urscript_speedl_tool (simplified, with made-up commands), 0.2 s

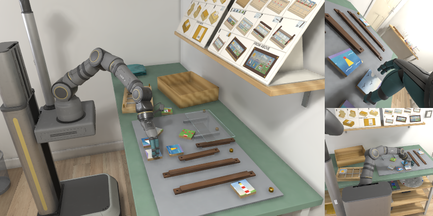R -54 590 809, 0 100 0, 25 0 -97, 68, tips 13 -1 105, 18 80 105, 3 80 105. Base. Camera 631, -1 45 89, 100 3 0

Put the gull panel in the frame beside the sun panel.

speedl(in_tool([-0.002, 0.002, 0.011, 0.00, 0.00, 0.00]), a=5)
rq_move(41)
set_thumb([0.000, 0.000, 0.000])
set_index([0.000, 0.000, 0.000])
set_middle([0.000, 0.000, 0.000])
set_base([0.000, 0.000, 0.00])
